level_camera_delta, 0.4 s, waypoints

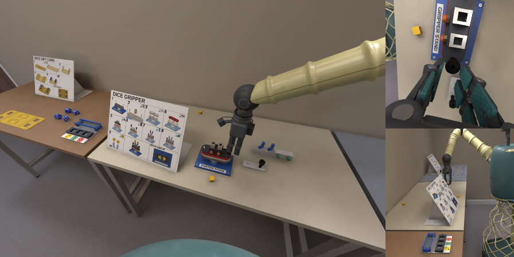R 176 473 435, 0 100 0, 43 0 90, 30. Base. Camera 606, 0 65 76, 100 0 0

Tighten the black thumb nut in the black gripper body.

R499501515500401500500 B500500500
